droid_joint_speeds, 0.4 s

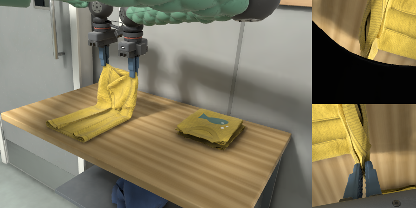R joints 86 29 -98 98 81 -79 -20, 794 -26 989, 6 0 -100, 100 1 6, 7. L joints 100 35 -115 101 90 -67 -24, 796 119 1004, 7 0 -100, -100 -1 -7, 4. Torso joints 781. Base. Camera -14 -658 1283, 78 51 -37, 56 -82 5

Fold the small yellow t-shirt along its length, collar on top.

[0.03, 0.09, -0.02, 0.30, -0.15, 0.02, 0.23, 0.95, 0.10, 0.09, -0.07, 0.32, -0.21, 0.06, 0.28, 0.95, 0.000, 0.000, 0.000, 0.000]
